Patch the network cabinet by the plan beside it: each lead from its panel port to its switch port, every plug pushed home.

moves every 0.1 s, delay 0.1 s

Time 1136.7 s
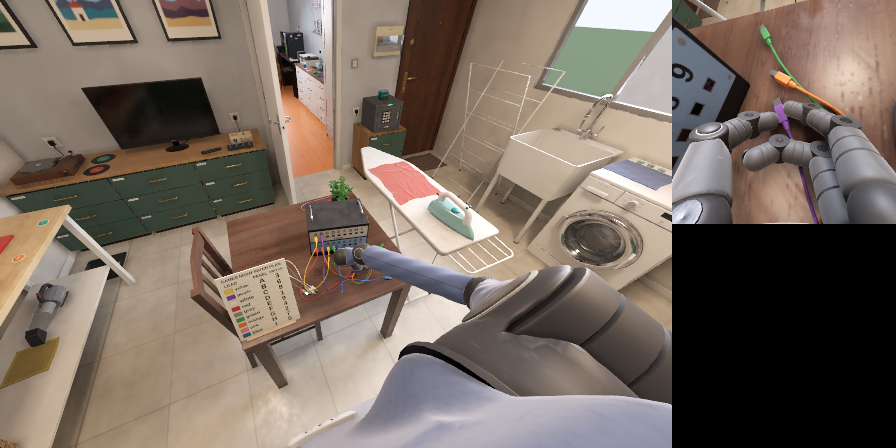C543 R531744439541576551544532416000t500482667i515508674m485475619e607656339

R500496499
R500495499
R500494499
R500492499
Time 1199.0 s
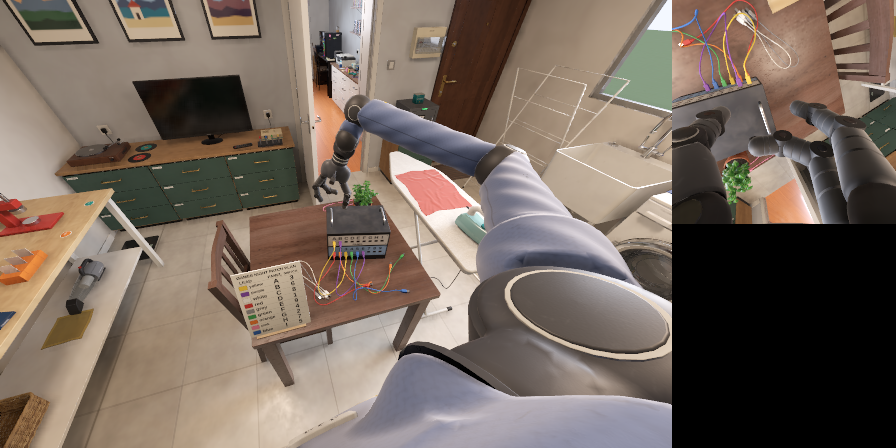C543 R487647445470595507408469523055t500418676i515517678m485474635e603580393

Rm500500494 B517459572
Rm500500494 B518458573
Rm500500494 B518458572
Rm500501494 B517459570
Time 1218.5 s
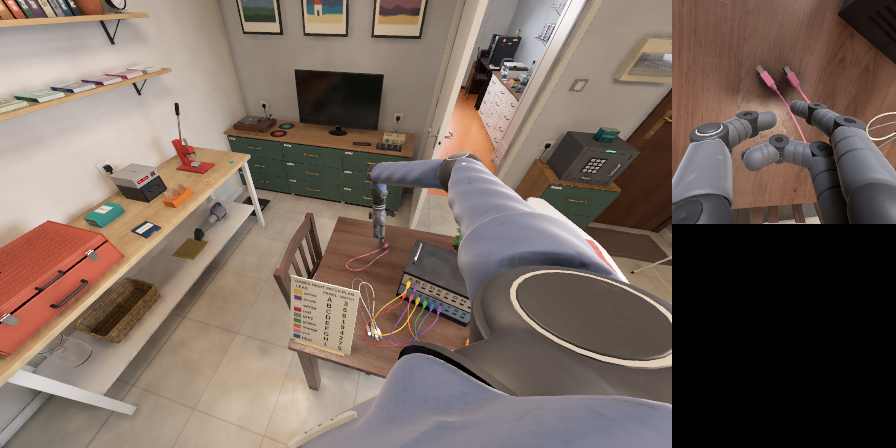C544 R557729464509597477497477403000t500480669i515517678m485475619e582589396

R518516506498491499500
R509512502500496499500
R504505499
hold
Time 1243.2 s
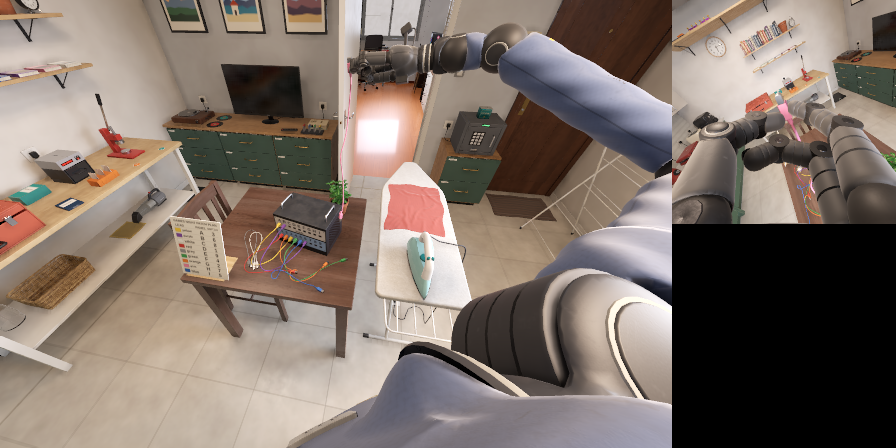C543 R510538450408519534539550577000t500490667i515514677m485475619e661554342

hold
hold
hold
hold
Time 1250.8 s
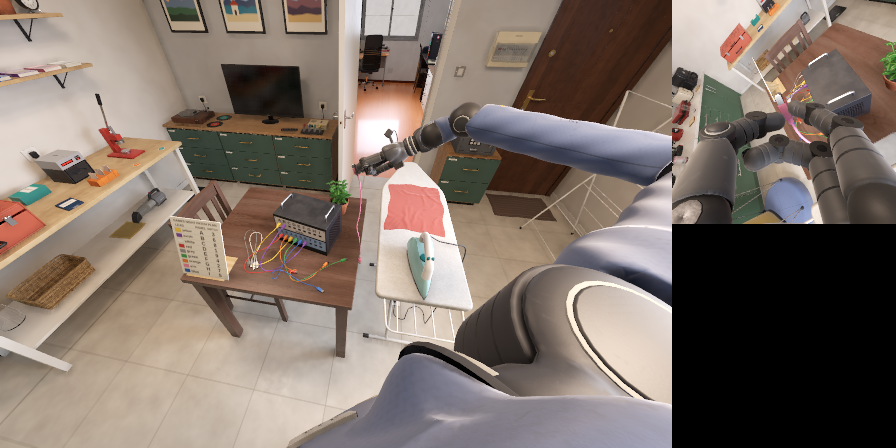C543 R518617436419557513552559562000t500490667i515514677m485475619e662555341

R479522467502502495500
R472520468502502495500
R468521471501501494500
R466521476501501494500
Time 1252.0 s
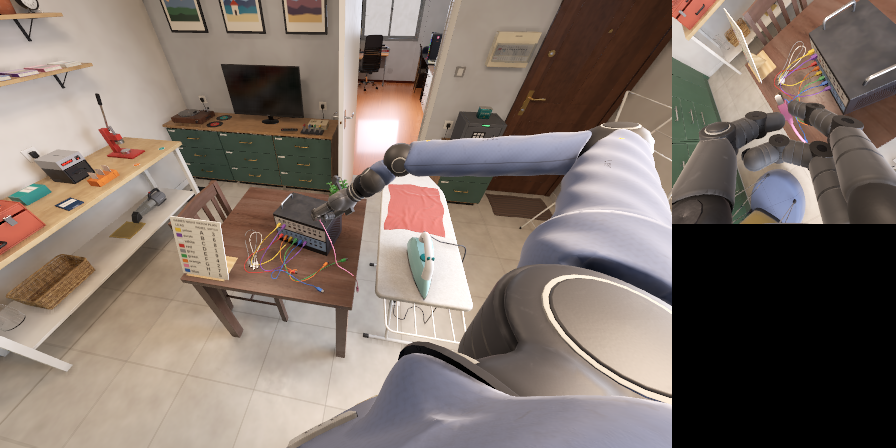C543 R478648412436575519566540564000t500490667i515514677m485475619e634559374

R463524492502500494500e453487536
R461525494503500493500
R461528494502499492500
R462525496502499493500
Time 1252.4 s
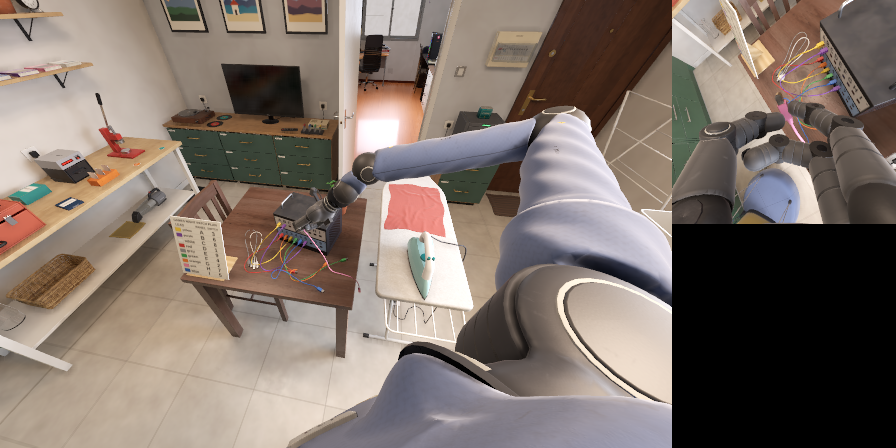C543 R463659410443580520568532566000t500490667i515514677m485475619e612556388

R463526497502500493500
R463526497502500493500
R463526497502499493500
R464527497502499493500e442507518
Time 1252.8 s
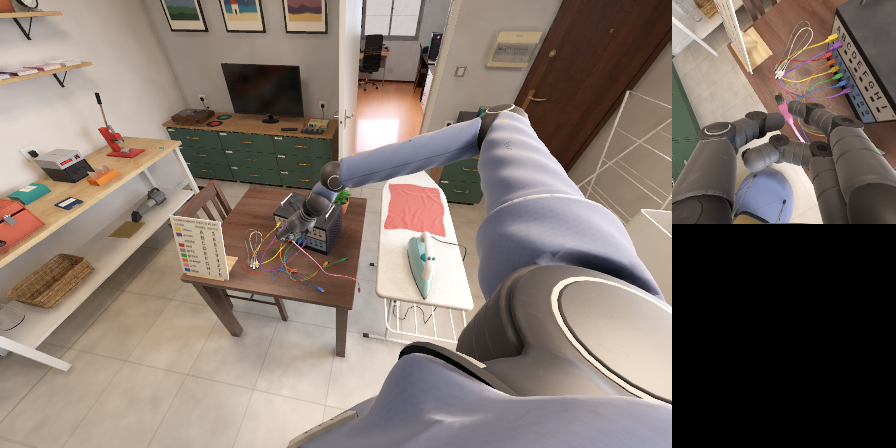C543 R448671409451585522570524567000t500490667i515514677m485475619e589560399

R465528497502500493500
R465528498501501493500
R466530499501501492500
R467530500501501492500
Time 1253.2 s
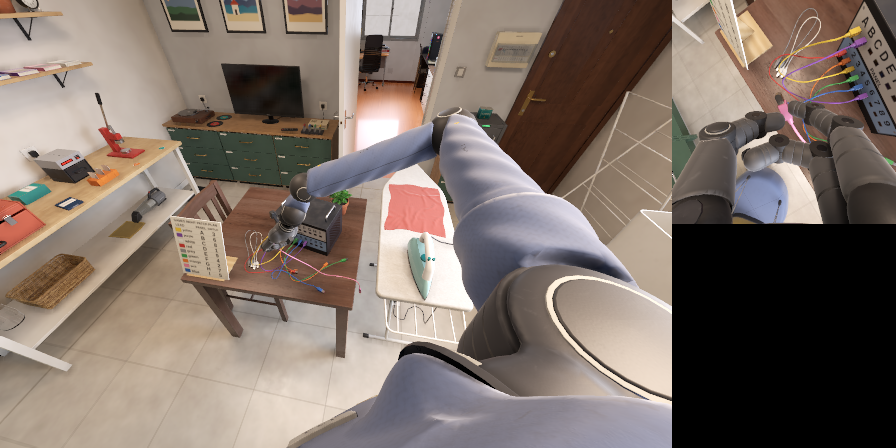C543 R434685409460589523572515567000t500490667i515514677m485475619e564564404

R467531499501500491500
R468531499502500491500
R468531499502501491500
R469533499502501491500e438515495
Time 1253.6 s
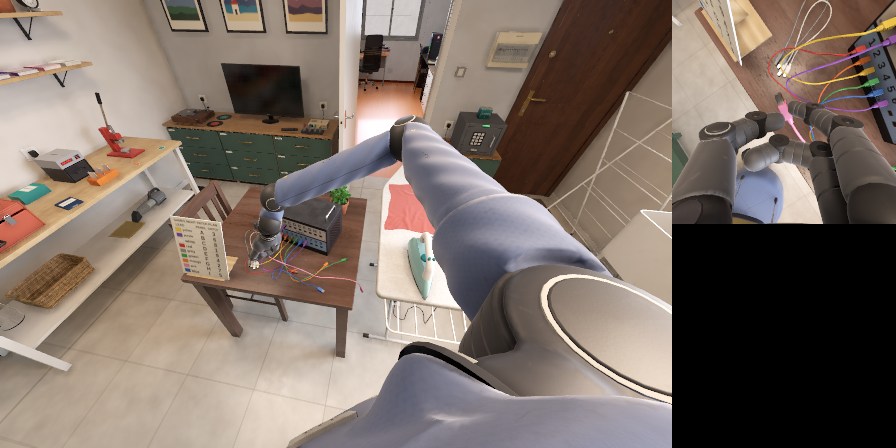C543 R420699409472593524573505568000t500490667i515514677m485475619e538571405

R470533499502501491500
R471534499502501489500
R472535499501502488500
R473535500502502488500
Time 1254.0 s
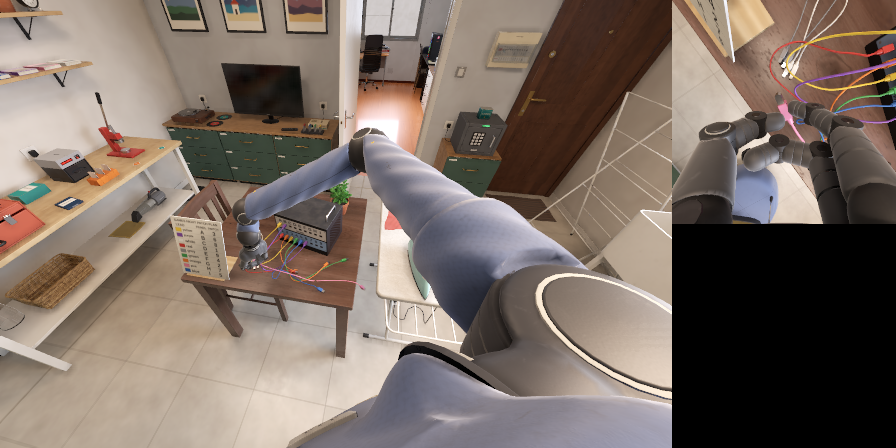C543 R408714410486596526574493567000t500490667i515514677m485475619e510578399

R474536500502501488500
R475537500501500488500
R477537499499500489500
R479533500499500492500
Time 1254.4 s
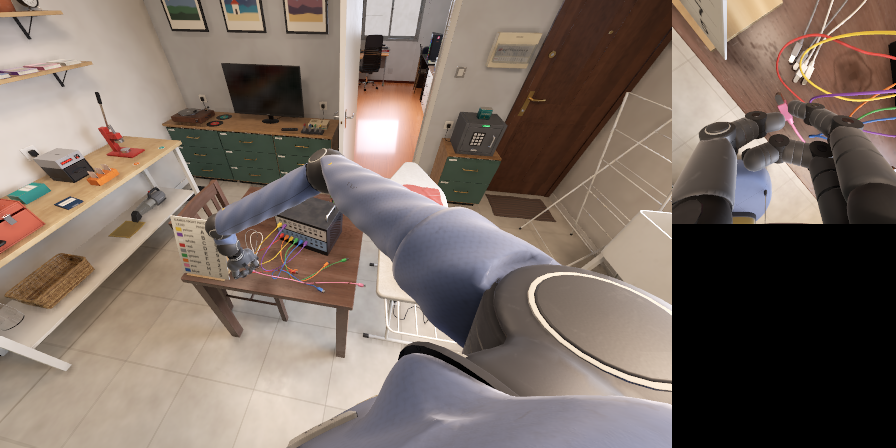C543 R398731411503597526572480566000t500490667i515514677m485475619e484589387

R482527501500500495500
R486518501500500497500
R491510500
R494503500
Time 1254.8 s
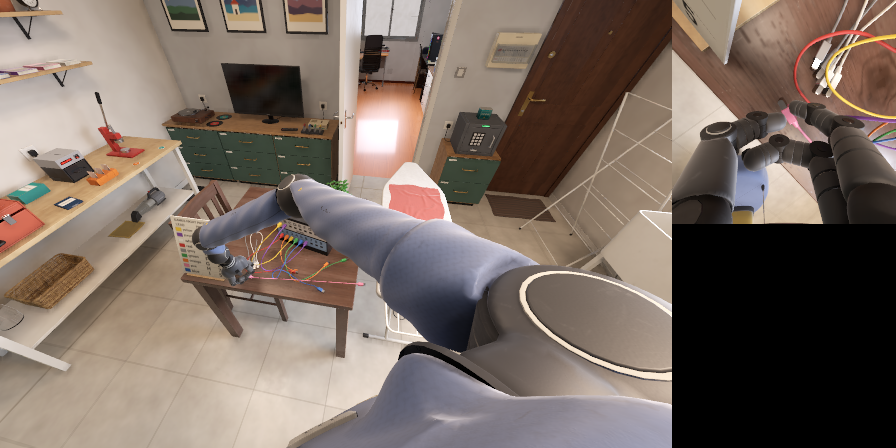C543 R392742412511596524571476566000t500492666i515515678m485475619e472597377

R498501500t500491505
R500500500t500491505
R501499499500500500500
hold
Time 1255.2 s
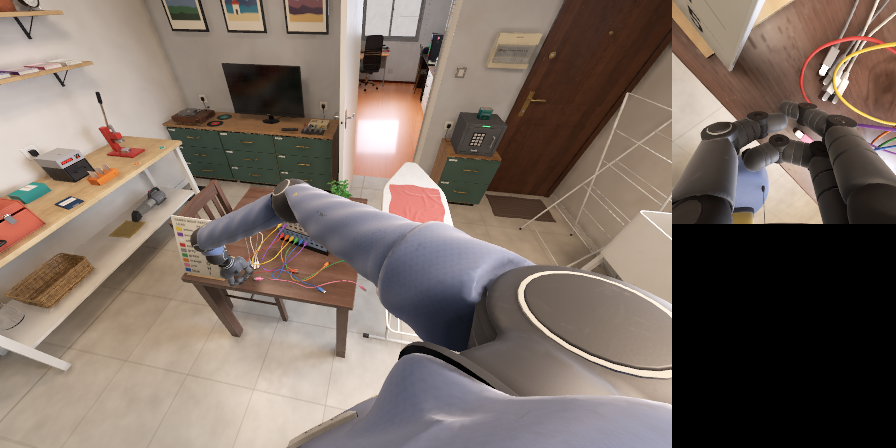C543 R391743412510596525571476566000t500489667i515501673m485475619e471598376

hold
hold
hold
R500499499
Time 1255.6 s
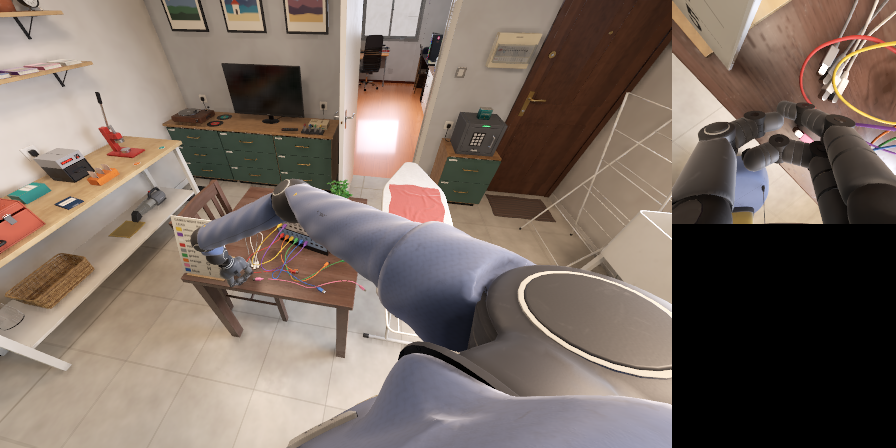C543 R391743412510596525571476566000t500488668i515500672m485475619e471598376

R500499500
hold
hold
hold
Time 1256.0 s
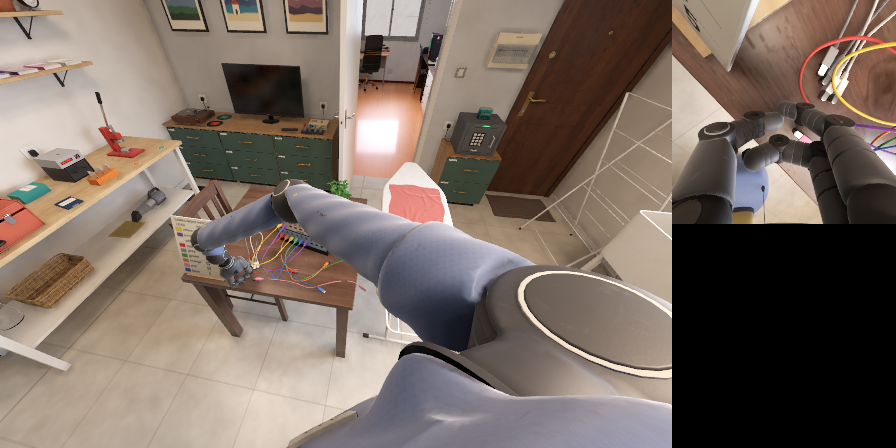C543 R391743412510596524571476566000t500488668i515500672m485475619e471598376

R502485499502498506500
R504472500503497513500
R508472501503496519500e560473541
R508482499503495522500e565482535
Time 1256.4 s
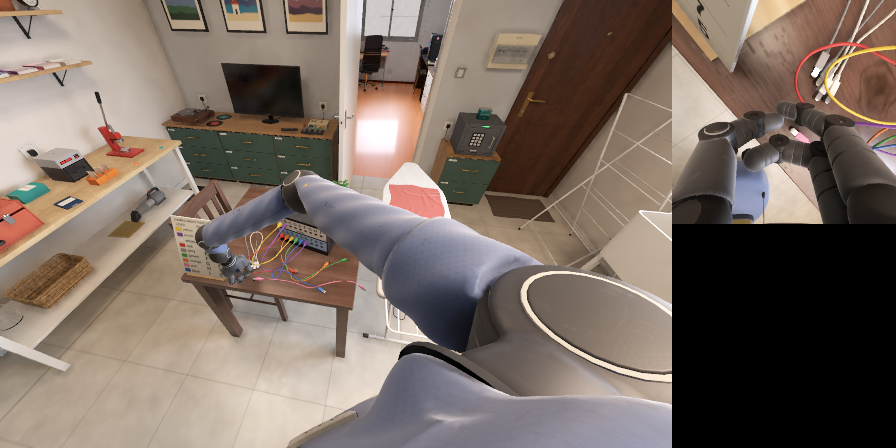C543 R392736412498596528572482567000t500488668i515500672m485475619e488590388

R510490498504494525500
R511496498504493527500
R513499498504493527500
R514500498503493527500e577524509
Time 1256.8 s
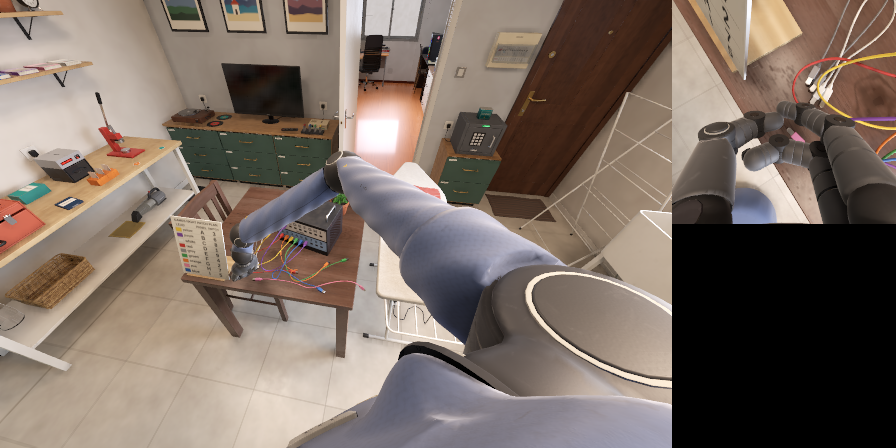C543 R395733412464588531568503573000t500488668i515500672m485475619e516589398

R518499499503494526500e579534501
R528499500504495523500
R532500500503496518500
R525508499
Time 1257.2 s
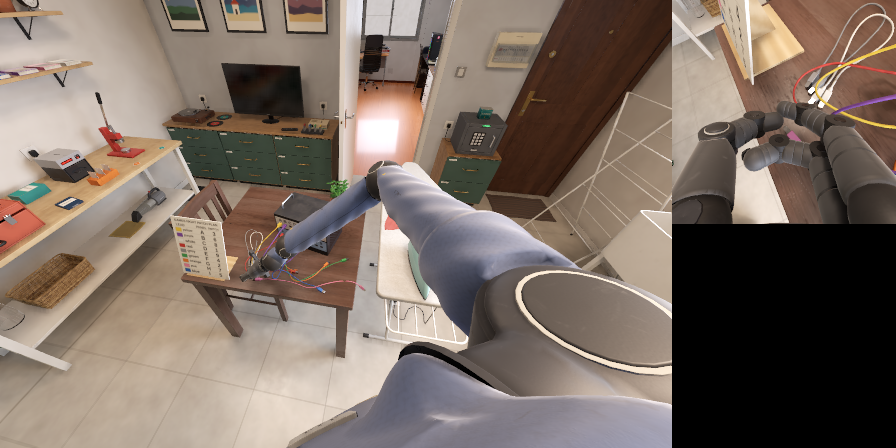C543 R403732412436570531559520578000t500488668i515500672m485475619e543599398

R516513499501499504500
R506510498
R503503499
R501500499
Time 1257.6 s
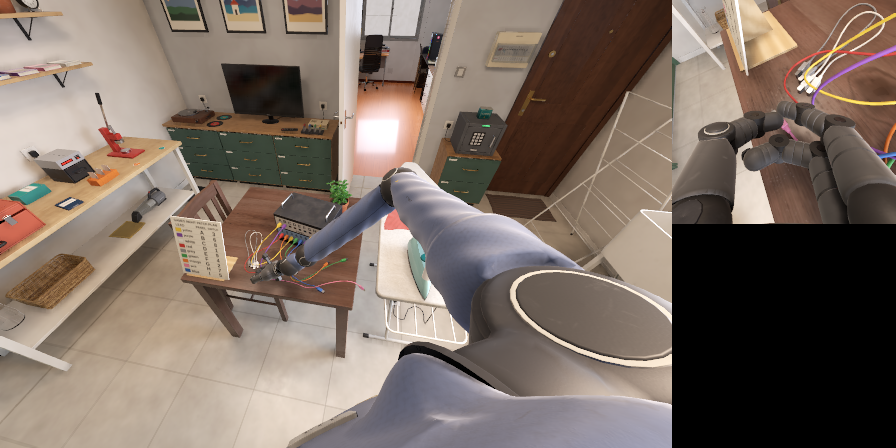C543 R408736412432567530557523579000t500488668i515500672m485475619e547602398

hold
hold
hold
hold
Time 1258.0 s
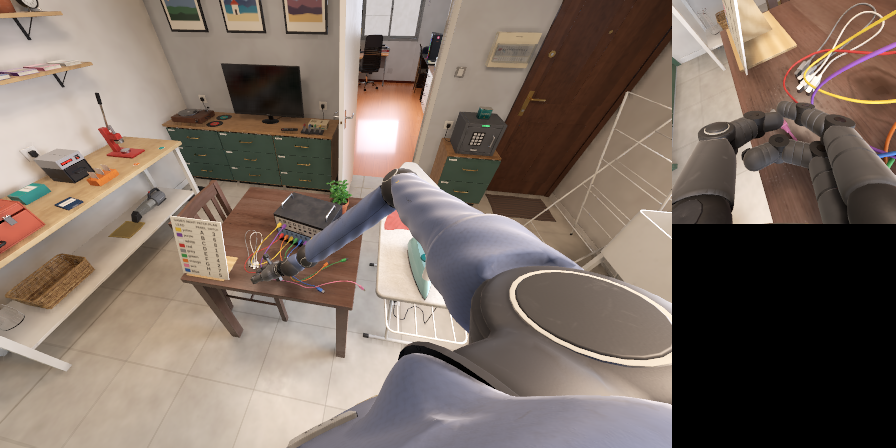C543 R409736412432566530557523579000t500488668i515500672m485475619e547602397

hold
hold
R499498499
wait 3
Rt500490501i500515505
hold
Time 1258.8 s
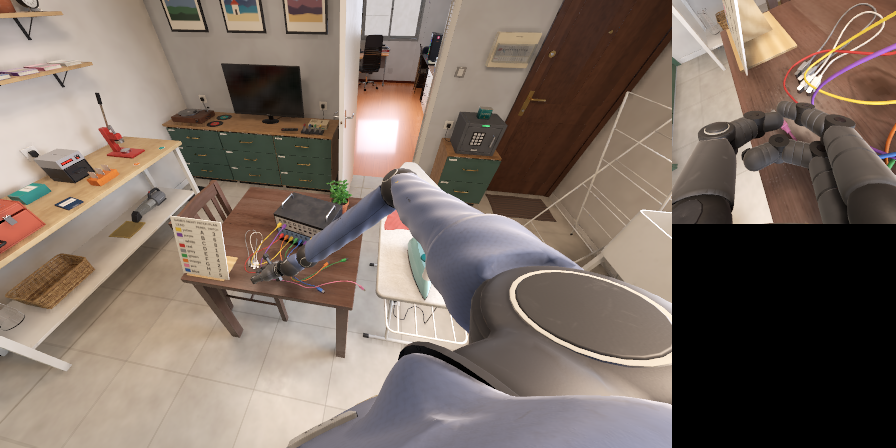C543 R408736412432566530557523579000t500488668i515500672m485475619e547602397

Ri500515505
Ri500509503
hold
hold
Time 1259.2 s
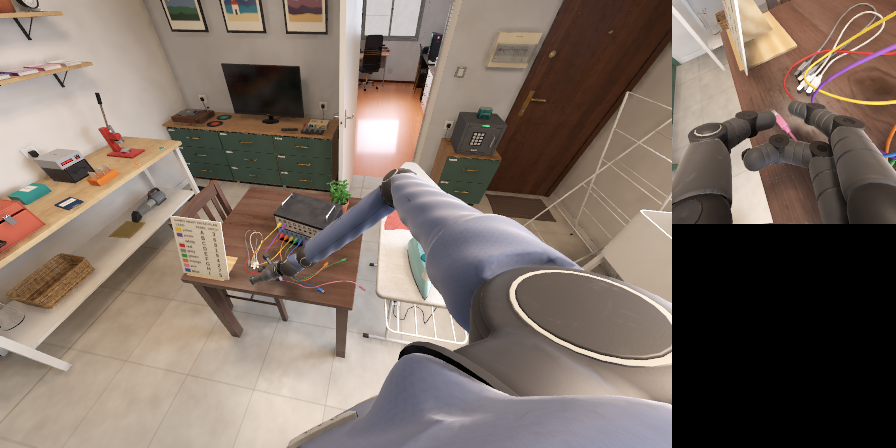C543 R408736412432566530557523579000t500478669i515516678m485475619e547602397

hold
Ri500501500
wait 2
R500507495500495500500
R500515492500491500500
R500516494
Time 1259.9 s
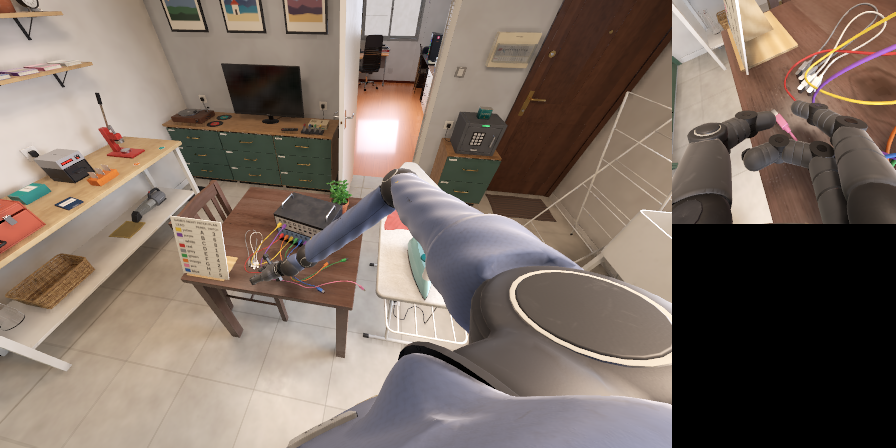C543 R408739411430566527553523581000t500478669i515518678m485475619e546603397

R499512497500498501500
R496506498
R493502498
R493499499
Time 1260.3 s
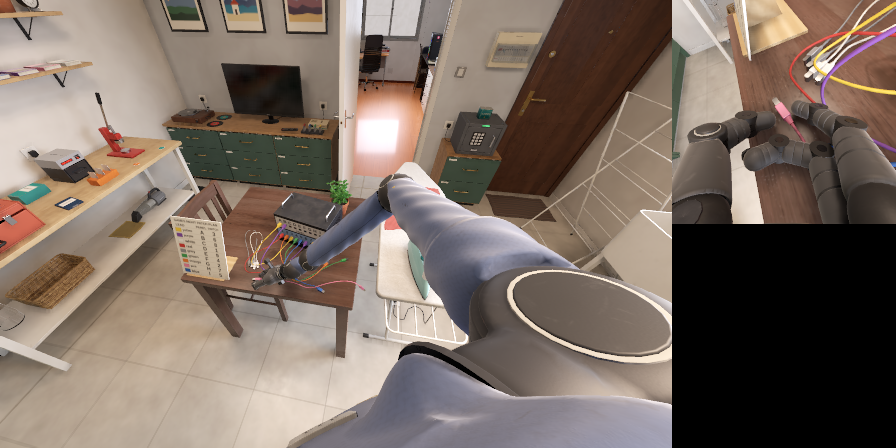C543 R407743410429566524550523583000t500478669i515518678m485475619e544606396

R496499499
hold
hold
hold
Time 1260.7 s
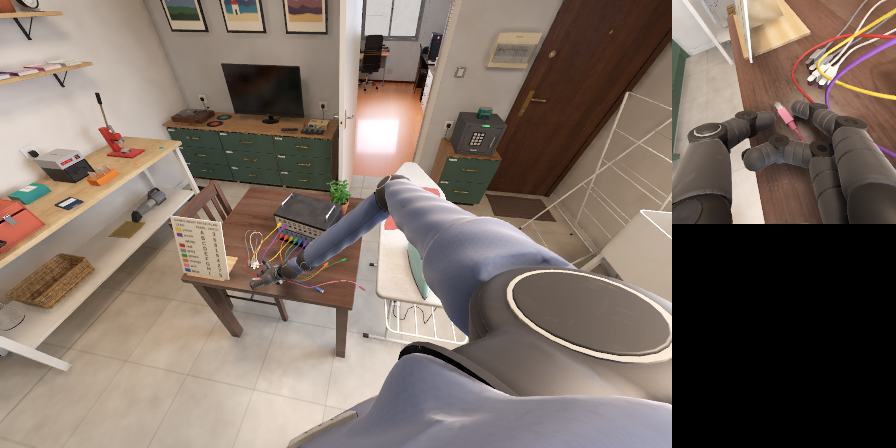C543 R406744410429566525550523583000t500478669i515518678m485475619e543606396

R499500499
R499501499500499499500
R499501499
hold
hold
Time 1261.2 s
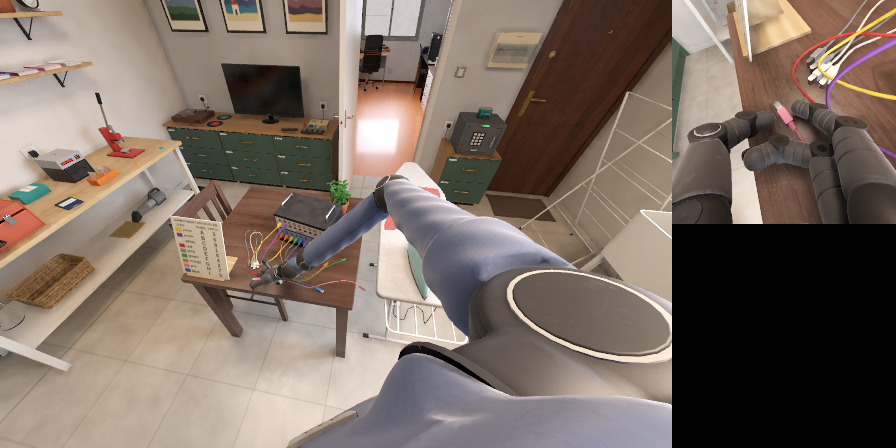C543 R406744410429566524550523584000t500478669i515518678m485475619e542606396

hold
R500499499
R500500499
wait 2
R499501498i500501500
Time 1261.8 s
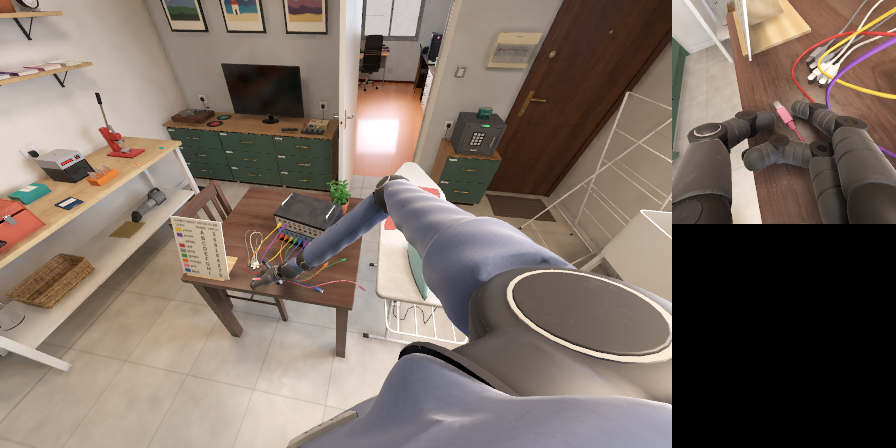C543 R406745410429566524550523584000t500478669i515518678m485475619e542607396

R499502498i500501499
hold
Ri500502500
Ri500502501
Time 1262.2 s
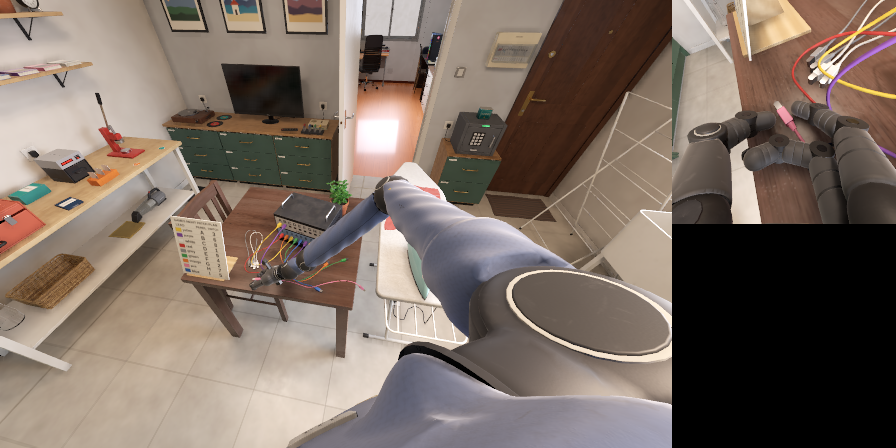C543 R405745410429566524550523584000t500478669i515518677m485475619e542607396

Ri500502502
Ri500503503
R501502499i500501503
R500503499i500502503
Ri500503503
Ri500506503
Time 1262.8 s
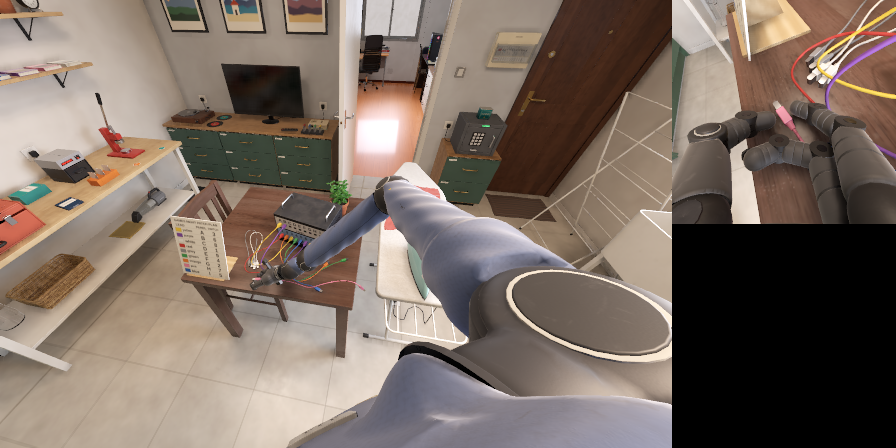C543 R406745411429566525550522584000t500478669i515516678m485475619e542607396

Ri500508503
Ri500511502
Rt500509499i500504501
Ri500482492
R500503498
Rt500511496
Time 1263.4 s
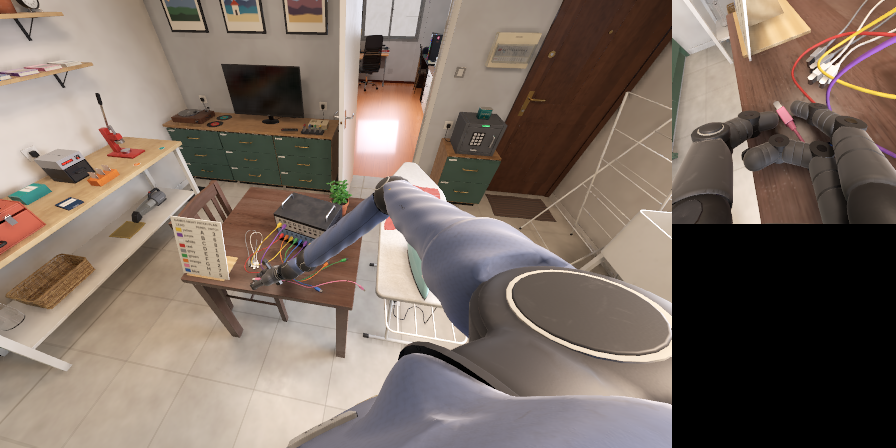C543 R405745410429566524550523584000t500483668i515511676m485475619e542607396

Rt500515493i500489495
Rt500517492i500488494
Rt500518492i500486494
Rt500519491i500486493
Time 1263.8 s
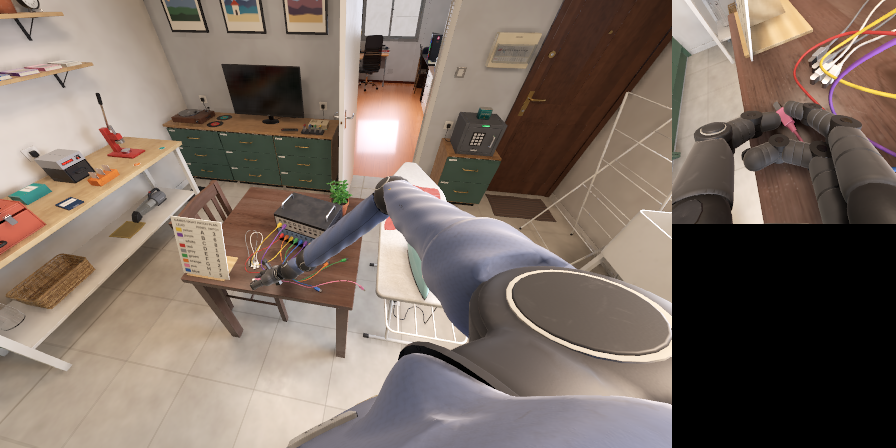C543 R405745410429566524549524584000t500485668i515509675m485475619e542607396

Rt500520491
hold
Rt500518491
Rt500516492
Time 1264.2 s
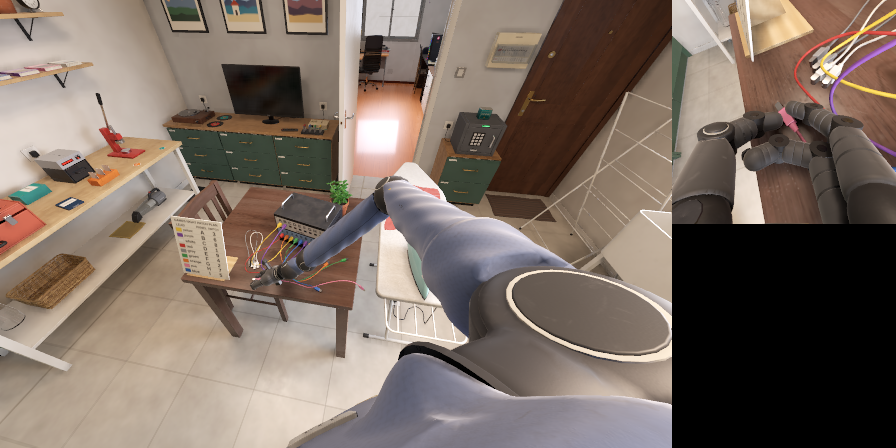C543 R405745410429566523549524584000t500488669i515511675m485475619e542607396

Rt500513493
R502504501501501499500t500511494
R500503501t500510495
R498500501501501499500t500508495
R494496500501502499500t500507496
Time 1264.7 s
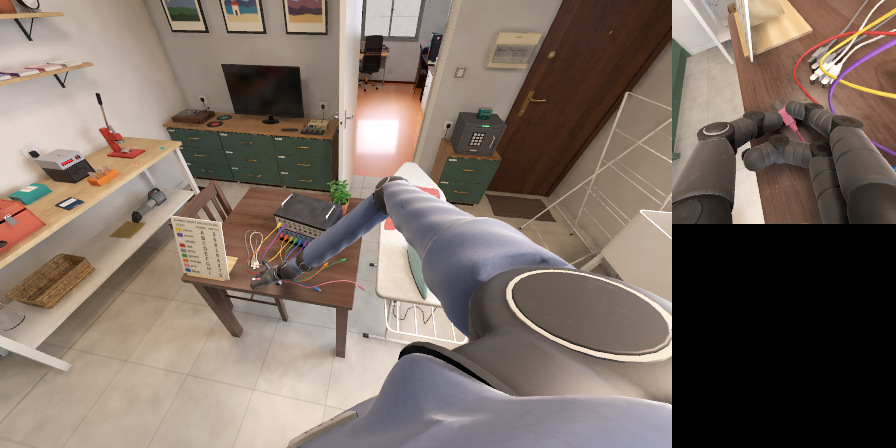C543 R405745410429566524550523583000t500487669i515511675m485475619e542607396

R489492499501504499500t500505496
R483490498500509499500t500504496
R480491498500513499500t500504496
R477495498500515500500t500506496
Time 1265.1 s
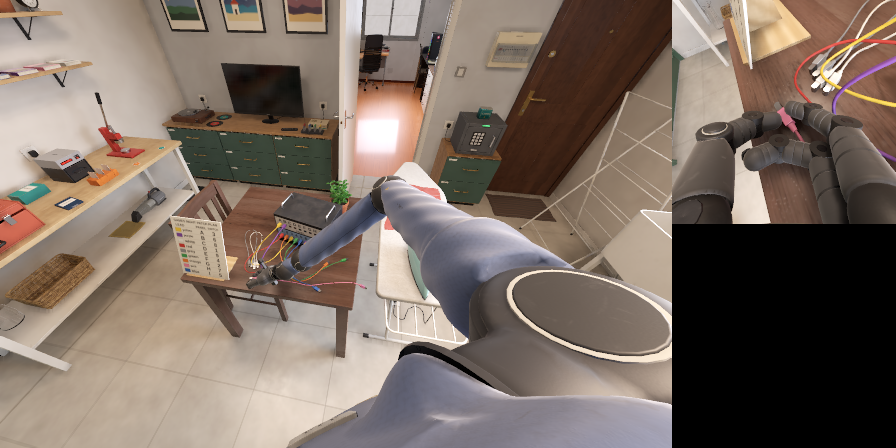C543 R400742410432567530558523578000t500485668i515509675m485475619e537608395

R478499498501514500500t500508495i500486493
R481503500501510500500t500511494i500485492
R484506501
R492506501t500497503
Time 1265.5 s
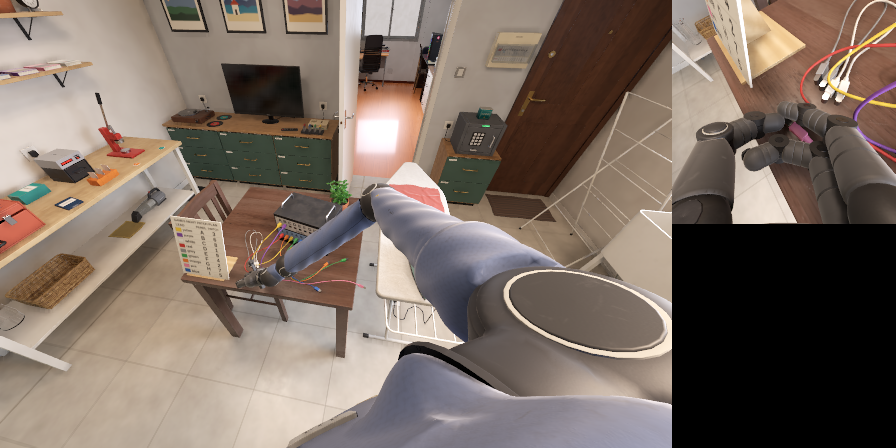C543 R392743411438567541570522568000t500490664i515500670m485475619e529614392

R495502500t500497504
R498500500m500500499
R498500499t500499502
hold
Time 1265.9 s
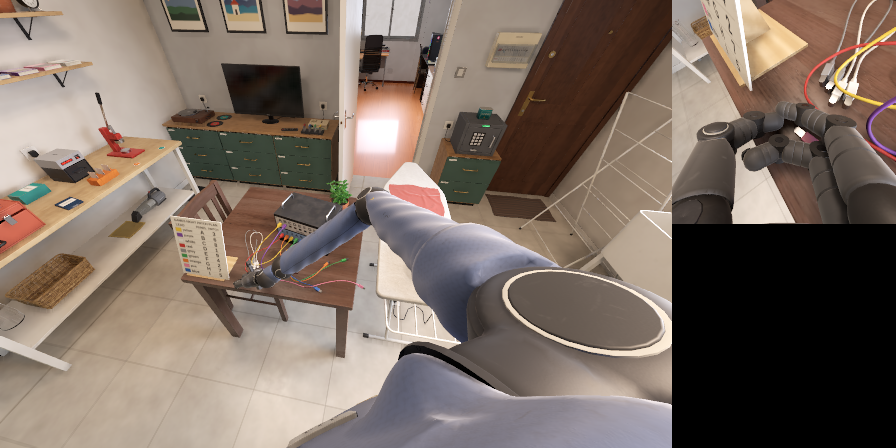C543 R390745411438567542570522568000t500488667i515499670m485475619e528614391

hold
hold
Rt500486502i500517508
hold
